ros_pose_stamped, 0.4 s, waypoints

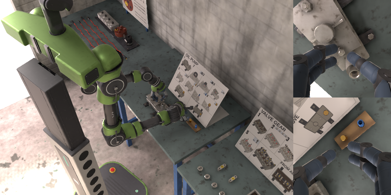R 507 -303 958, 45 -9 -89, -72 -63 -30, 19, tips 0 -19 146, 12 17 147, -12 17 147. L 515 -78 938, -1 1 -100, 59 -81 -1, 15, tips 0 16 145, 12 -15 147, -12 -15 146. Base. Camera -474 -1051 2517, 45 49 -75, 68 -73 -8
right_pose: {position: {x: 0.5071, y: -0.3034, z: 0.9585}, orientation: {x: -0.874, y: 0.425, z: -0.227, w: 0.061}}
right_gripper: {position: 0.0188}
right_thumb: {thumb_x: 0.0000, thumb_y: -0.0186, thumb_z: 0.1456}
right_index: {index_x: 0.0115, index_y: 0.0173, index_z: 0.1466}
right_middle: {middle_x: -0.0115, middle_y: 0.0173, middle_z: 0.1469}
left_pose: {position: {x: 0.5146, y: -0.0779, z: 0.9384}, orientation: {x: -0.951, y: -0.311, z: 0.001, w: 0.004}}
left_gripper: {position: 0.0147}
left_thumb: {thumb_x: 0.0000, thumb_y: 0.0165, thumb_z: 0.1455}
left_index: {index_x: 0.0115, index_y: -0.0152, index_z: 0.1468}
left_middle: {middle_x: -0.0115, middle_y: -0.0154, middle_z: 0.1465}
base: {forward: 0.0000, left: 0.0000, turn_left: 0.000}

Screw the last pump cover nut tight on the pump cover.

right_pose: {position: {x: 0.5073, y: -0.3035, z: 0.9583}, orientation: {x: -0.874, y: 0.426, z: -0.226, w: 0.061}}
right_gripper: {position: 0.0191}
right_thumb: {thumb_x: 0.0000, thumb_y: -0.0191, thumb_z: 0.1456}
right_index: {index_x: 0.0115, index_y: 0.0180, index_z: 0.1465}
right_middle: {middle_x: -0.0115, middle_y: 0.0174, middle_z: 0.1468}
left_pose: {position: {x: 0.5161, y: -0.0792, z: 0.9278}, orientation: {x: -0.917, y: -0.400, z: 0.000, w: 0.000}}
left_gripper: {position: 0.0149}
left_thumb: {thumb_x: 0.0000, thumb_y: 0.0161, thumb_z: 0.1455}
left_index: {index_x: 0.0115, index_y: -0.0149, index_z: 0.1467}
left_middle: {middle_x: -0.0115, middle_y: -0.0150, middle_z: 0.1463}
base: {forward: 0.0001, left: -0.0001, turn_left: -0.001}
